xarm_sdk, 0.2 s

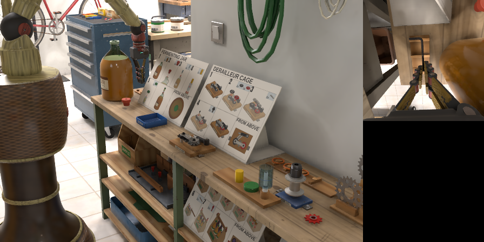R 578 395 79, 3 0 -100, -94 -34 -3, 4. Base. Camera 334 -1958 708, 18 92 -35, 98 -20 -1
arm.set_servo_cartesian([578.0, 395.3, 79.4, -178.5, -0.4, -70.1])
arm.set_gripper_position(26)
base.move(0.0, 0.0, 0.0)

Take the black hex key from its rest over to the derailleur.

arm.set_servo_cartesian([578.4, 395.4, 90.5, -178.7, -0.5, -70.1])
arm.set_gripper_position(0)
